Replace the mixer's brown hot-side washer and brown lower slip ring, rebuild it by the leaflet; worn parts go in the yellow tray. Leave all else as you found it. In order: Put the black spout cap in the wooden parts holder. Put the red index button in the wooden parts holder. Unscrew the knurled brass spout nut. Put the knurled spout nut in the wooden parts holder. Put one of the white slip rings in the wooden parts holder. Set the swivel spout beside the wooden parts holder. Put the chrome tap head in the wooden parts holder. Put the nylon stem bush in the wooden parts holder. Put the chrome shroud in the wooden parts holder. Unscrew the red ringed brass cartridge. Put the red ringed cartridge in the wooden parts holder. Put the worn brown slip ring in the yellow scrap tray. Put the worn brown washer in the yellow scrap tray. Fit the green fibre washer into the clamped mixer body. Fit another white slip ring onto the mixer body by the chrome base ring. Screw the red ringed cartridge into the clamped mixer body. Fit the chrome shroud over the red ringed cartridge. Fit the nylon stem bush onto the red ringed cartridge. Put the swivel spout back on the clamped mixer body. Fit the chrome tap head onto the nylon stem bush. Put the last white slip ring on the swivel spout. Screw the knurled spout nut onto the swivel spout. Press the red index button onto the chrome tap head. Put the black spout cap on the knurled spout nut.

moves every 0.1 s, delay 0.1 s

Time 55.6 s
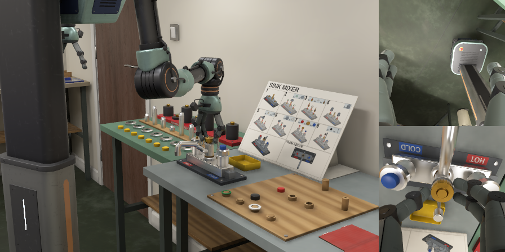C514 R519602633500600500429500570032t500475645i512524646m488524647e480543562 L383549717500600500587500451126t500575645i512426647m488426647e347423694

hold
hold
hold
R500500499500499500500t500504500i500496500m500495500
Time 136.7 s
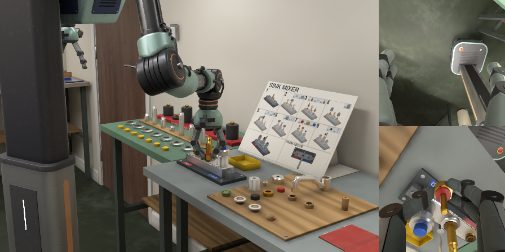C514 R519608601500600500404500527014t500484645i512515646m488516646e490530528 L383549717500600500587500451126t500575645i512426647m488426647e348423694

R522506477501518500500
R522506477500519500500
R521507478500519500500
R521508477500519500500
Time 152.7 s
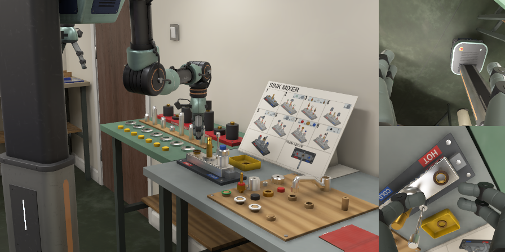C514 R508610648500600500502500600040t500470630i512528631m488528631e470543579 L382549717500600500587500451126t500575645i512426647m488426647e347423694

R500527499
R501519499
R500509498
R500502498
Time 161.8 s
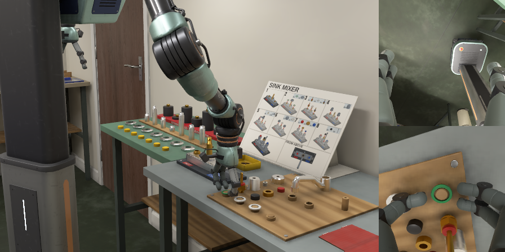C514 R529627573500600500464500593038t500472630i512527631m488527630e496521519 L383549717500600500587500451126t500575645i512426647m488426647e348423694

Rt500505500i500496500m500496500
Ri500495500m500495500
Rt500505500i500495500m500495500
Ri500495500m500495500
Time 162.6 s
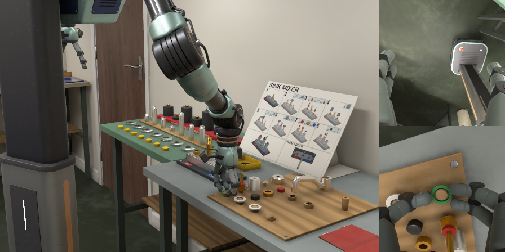C514 R529627573500600500464500593021t500479630i512517631m488517630e496521519 L383549717500600500587500451126t500575645i512426647m488426647e348423694

Rt500504500i500495500m500495500
Rt500501498i500498499m500499499
Rt500504496i500496497m500497497
Rt500506495i500495496m500495496
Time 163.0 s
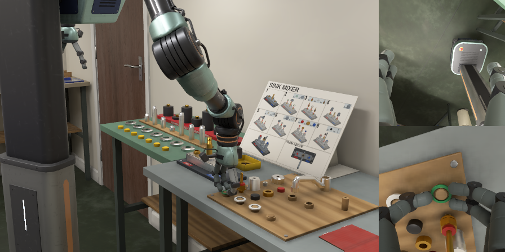C514 R529627573500600500464500593020t500479630i512516631m488516631e496521518 L383549717500600500587500451126t500575645i512426647m488426647e348423694

Rt500506497m500496498
R500495499t500508497i500494497m500494498
R499489501
R496484508500502500500
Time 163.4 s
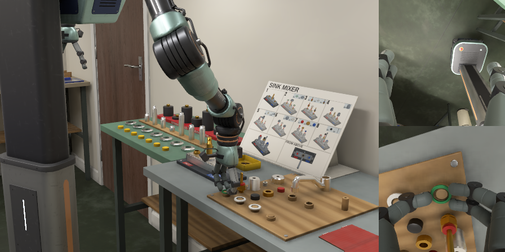C514 R529626573500600500464500593020t500479630i512516631m488516631e497520518 L383549717500600500587500451126t500575645i512426647m488426647e348423694

R492480517500504500500
R486478530500505500500
R481478541500506500500
R479479546500507500500
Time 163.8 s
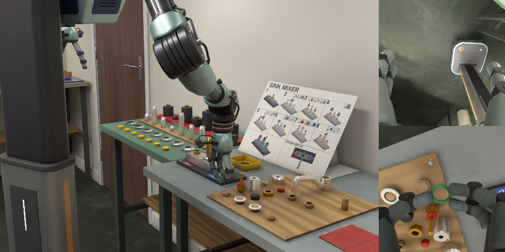C514 R523617585500600500470500596020t500479630i512516631m488516631e494523520 L383549717500600500587500451126t500575645i512426647m488426647e348423694

R479481546500507500500
R479484547500507500500
R479485548500507500500
R480486549500507500500
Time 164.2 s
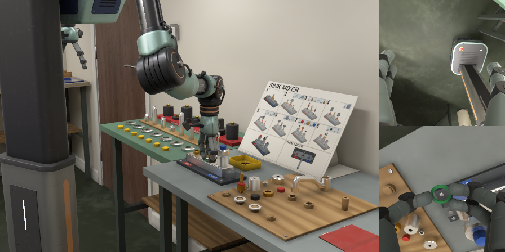C514 R515610605500600500481500598020t500479630i512516631m488516631e482535535 L383549717500600500587500451126t500575645i512426647m488426647e348423694

R482488550500507500500
R485492551500507500500
R488496551500507500500
R494502552500507500500
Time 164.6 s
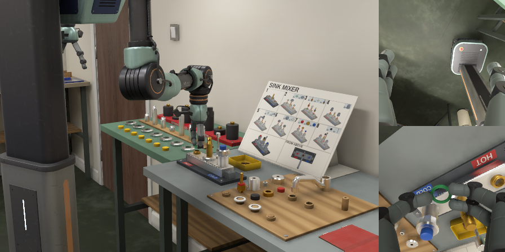C514 R508606627500600500491500600020t500479630i512516631m488516631e470543558 L383549717500600500587500451126t500575645i512426647m488426647e348423694

R499509551500507500500
R502516543500507500500
R503520533501506500500
R503519519501504500500
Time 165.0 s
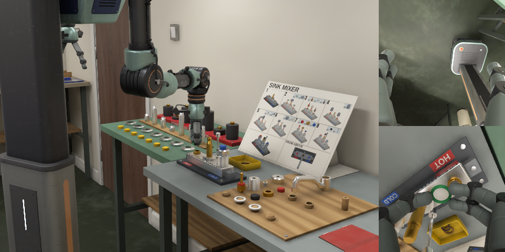C514 R508613646500600499501501600020t500479630i512516631m488516631e470543577 L383549717500600500587500451126t500575645i512426647m488426647e347423694

R501516508501503500500
R500509501
hold
hold
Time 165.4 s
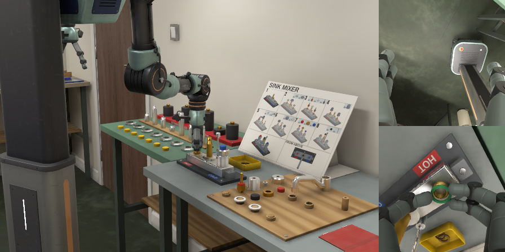C514 R508617649500600500503500600020t500479630i512516631m488516631e471543580 L383549717500600500587500451126t500575645i512426647m488426647e347423694

hold
R501500499
R501501498
R500503498
R499504498
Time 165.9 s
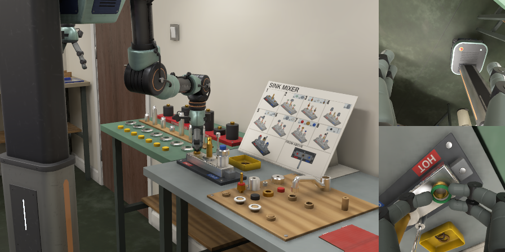C514 R508618649500600500503500600020t500479630i512516631m488516631e471543580 L383549717500600500587500451126t500575645i512426647m488426647e347423694

R499503499
hold
R500500499
hold
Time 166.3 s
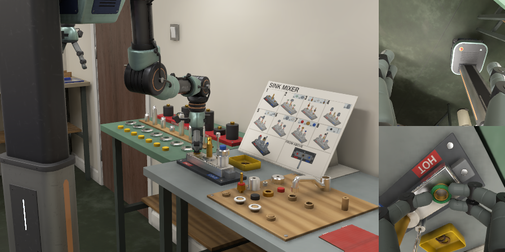C514 R508619649500600500503500600020t500479630i512516631m488516631e471543580 L383549717500600500587500451126t500575645i512426647m488426647e347423694

Rt500506497i500495498m500495498
Rt500502499i500498499m500498499
Rt500499500i500501500m500501500
Rt500498500i500502500m500502500
Rt500496500i500504500m500504500
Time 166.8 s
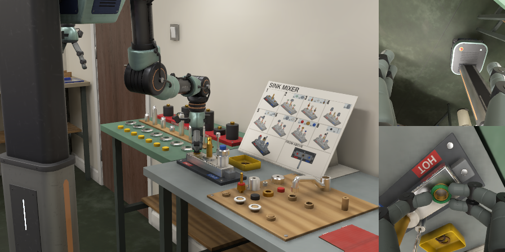C514 R508619649500600500503500600020t500479630i512516631m488516631e471543580 L383549717500600500587500451126t500575645i512426647m488426647e347423694

Rt500494500i500507500m500507500
Rt500494500i500509500m500509500
hold
hold
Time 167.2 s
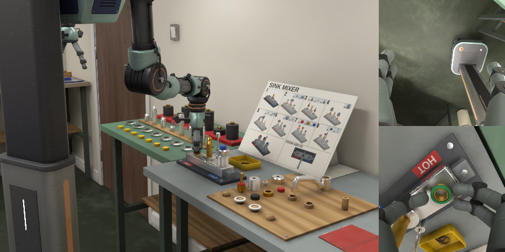C514 R508619649500600500503500600034t500473630i512524631m488524631e471543580 L383549717500600500587500451126t500575645i512426647m488426647e347423694

hold
hold
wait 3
R500492497t500498500i500503500m500503500
R499485493
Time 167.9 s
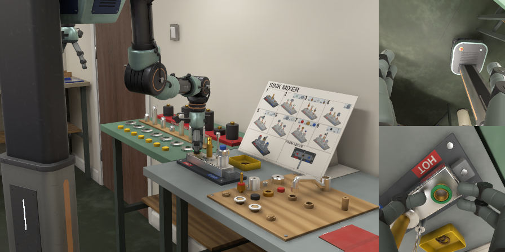C514 R508619649500600500503500600039t500471630i512527631m488527631e471543580 L383549717500600500587500451126t500575645i512426647m488426647e347423694

R496482480
R494484466
R491487454
R491491447
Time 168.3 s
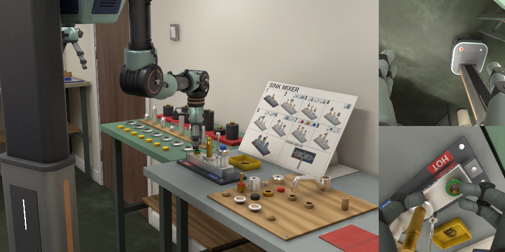C514 R506612639500600500503500600043t500470630i512530631m488530631e467544567 L383549717500600500587500451126t500575645i512426647m488426647e347423694

R496495445
R502498444
R509500445
R515501447
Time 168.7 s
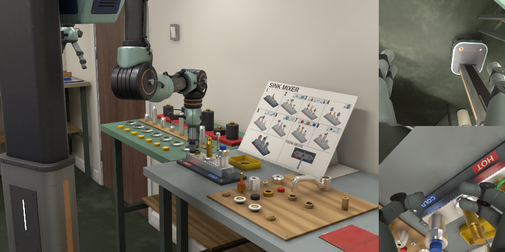C514 R505610615500600500503500600043t500470630i512530631m488530631e470539542 L382549717500600500587500451126t500575645i512426647m488426647e347423694

R520502448
R524502448
R527503450
R528504451500501500500
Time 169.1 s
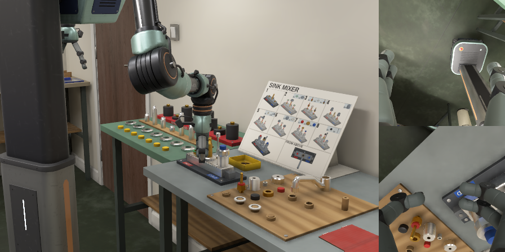C514 R514611594500600500503500600043t500469630i512530631m488530631e489526521 L383549717500600500587500451126t500575645i512426647m488426647e348423694

R530504451
R531504453
R531505454
R531506454
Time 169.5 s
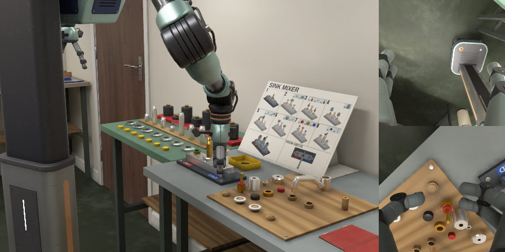C514 R527613574500600500504500600043t500469630i512530631m488530631e508507512 L383549717500600500587500451126t500575645i512426647m488426647e348423694

R531507454
R530509456
R527511460
R524512465
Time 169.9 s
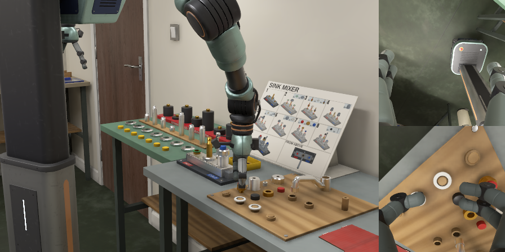C514 R541617555499600500504500600043t500469630i512530631m488530631e516497511 L383549717500600500587500451126t500575645i512426647m488426647e348423694

R515513476
R508513486
R502508495
hold
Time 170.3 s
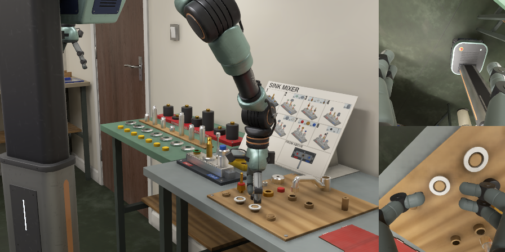C514 R547622546499600500505500600043t500469630i512530631m488530631e513501511 L383549717500600500587500451126t500575645i512426647m488426647e348423694

hold
hold
R499499499
hold
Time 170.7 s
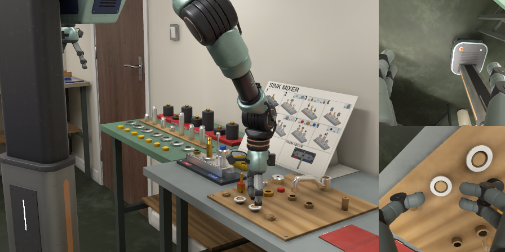C514 R547622546500600500504500600043t500469630i512530631m488530631e513501511 L383549717500600500587500451126t500575645i512426647m488426647e348423694

hold
hold
R499504499
R498510499
R498511499
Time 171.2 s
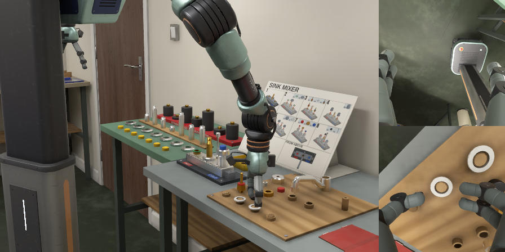C514 R547625546500600500504500600043t500469630i512530631m488530631e512503512 L383549717500600500587500451126t500575645i512426647m488426647e348423694

R498509500
R499505499
hold
hold
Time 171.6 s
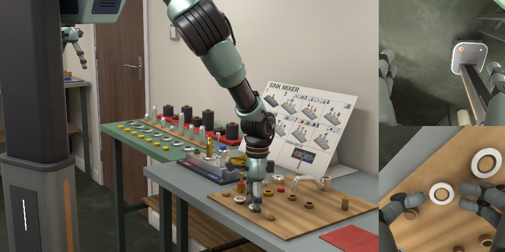C514 R546627546500600500504500600043t500469630i512530631m488530631e510507513 L383549717500600500587500451126t500575645i512426647m488426647e348423694

hold
Rt500507500i500495500m500495500
hold
Ri500495500m500495500
Ri500495500m500495500
Ri500495500m500495500
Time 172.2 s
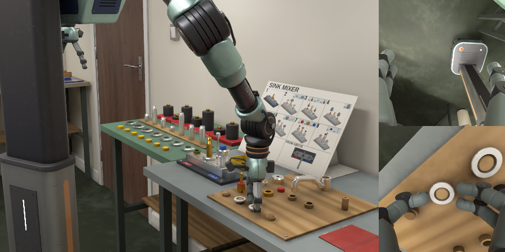C514 R546627546500600500504500600032t500476630i512525631m488525631e510507513 L383549717500600500587500451126t500575645i512426647m488426647e348423694

Rt500501500i500495500m500495500
Rt500502500i500495500m500495500
Rt500503500i500495500m500495500
Rt500499500i500498500m500498500
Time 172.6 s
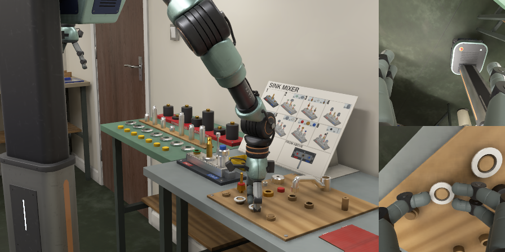C514 R546627546500600500504500600025t500477630i512519631m488519631e510506513 L383549717500600500587500451126t500575645i512426647m488426647e348423694

Rt500502498i500498498m500498498
Rt500505496i500496497m500496497
Rt500508496i500494497m500495497
R499497500
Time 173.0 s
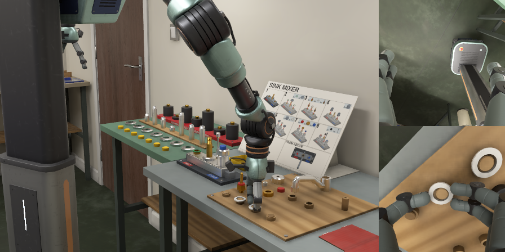C514 R546627546500600500504500600025t500477629i512519631m488518630e510507513 L383549717500600500587500451126t500575645i512426647m488426647e348423694

R499492500t500509496i500492497m500494498
R498485504500497499500
R495477512500491499500
R492474522500486500500
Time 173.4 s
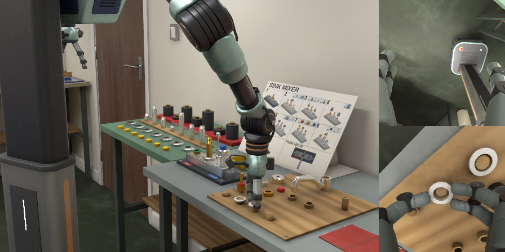C514 R546623547501600500501500600025t500477630i512519631m488518630e514500511 L383549717500600500587500451126t500575645i512426647m488426647e348423694

R489475531500484501500
R487477537500482501500
R486480539500482500500
R486482541500482500500
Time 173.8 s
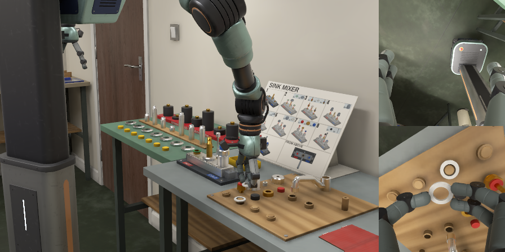C514 R542613561500600500476500597025t500477630i512519631m488518630e518496513 L383549717500600500587500451126t500575645i512426647m488426647e348423694

R486484541500482500500
R486486541501482500500
R485487542501482500500
R486487542500482500500
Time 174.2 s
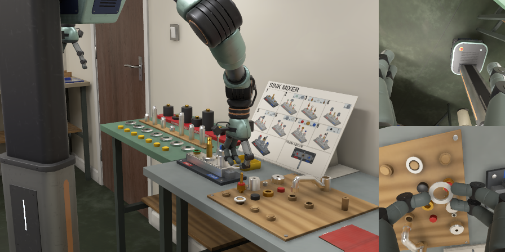C514 R536607579500600500452500588025t500477630i512519631m488518630e513507516 L383549717500600500587500451126t500575645i512426647m488426647e348423694

R486488543500481500500
R486488543500481500500
R485489543500482500500
R485489542500482500500
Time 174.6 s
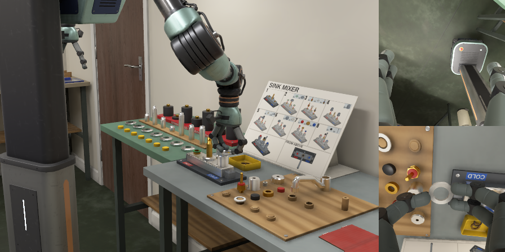C514 R530602597500600500430500571025t500477630i512519631m488518630e502524527 L383549717500600500587500451126t500575645i512426647m488426647e348423694

R485490543500482500500
R486491543500482500500
R486492542500482500500
R486495542500482500500
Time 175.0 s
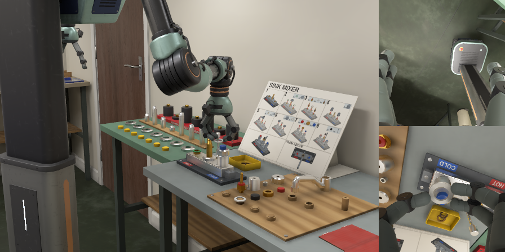C514 R524598616500600500414500550025t500477630i512519631m488518630e490538545 L383549717500600500587500451126t500575645i512426647m488426647e348423694

R487498540500483500500
R489503531500486500500
R493507520500489500500
R497508509500494500500
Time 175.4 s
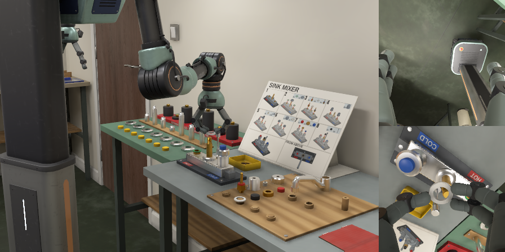C514 R518598631500600500404500529024t500477630i512519631m488518630e481543562 L383549717500600500587500451126t500575645i512426647m488426647e347423694

hold
R500501498501499499500
hold
R500499499
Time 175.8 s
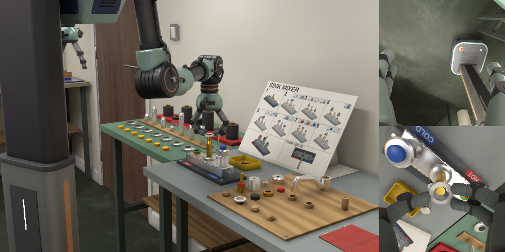C514 R518600633500600500403500525024t500477630i512519631m488518630e480543562 L383549717500600500587500451126t500575645i512426647m488426647e347423694

hold
R501500500
R501503500
R500506499
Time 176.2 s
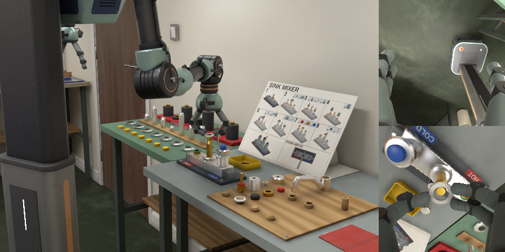C514 R518600633501600500403501525024t500477630i512519631m488518630e480543563 L383549717500600500587500451126t500575645i512426647m488426647e347423694

R500508499
R500511499
R500515499
R499519499
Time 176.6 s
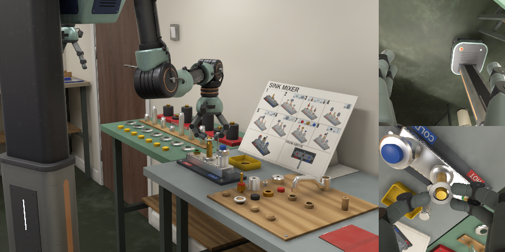C514 R518604633500600500403500525024t500477630i512519631m488518630e480543563 L383549717500600500587500451126t500575645i512426647m488426647e347423694

R500522499
R500522499
R500520499
R500516499
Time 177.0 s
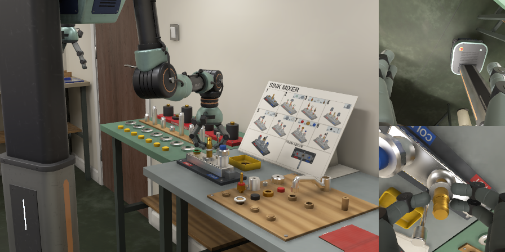C514 R518614633500600500403500525024t500477630i512519631m488518630e479543565 L383549717500600500587500451126t500575645i512426647m488426647e347423694

R500511499
R500505499
hold
Rt500508496m500495498
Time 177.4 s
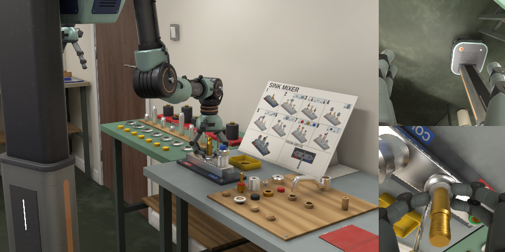C514 R518618633501600500403501525024t500477630i512519631m488518631e479543565 L383549717500600500587500451126t500575645i512426647m488426647e347423694

Rt500506497i500494497m500497499
hold
Rt500505498i500495498
R500500499t500502499i500498499m500499499
R500501499t500499500i500501500m500501500
Rt500498500i500502500m500502500
R500499499t500496500i500504500m500504500
Rt500495500i500505500m500505500
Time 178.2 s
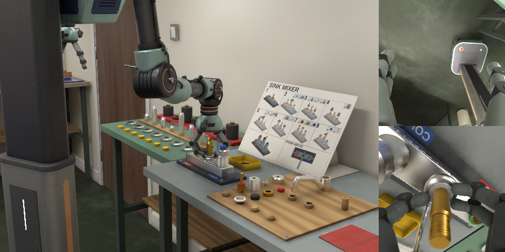C514 R518618633501600500403501525027t500476630i512520631m488519631e479543565 L383549717500600500587500451126t500575645i512426647m488426647e347423694

R500497499t500494500i500508500m500509500
R500493498t500496500
R500489498t500498500
R500488499
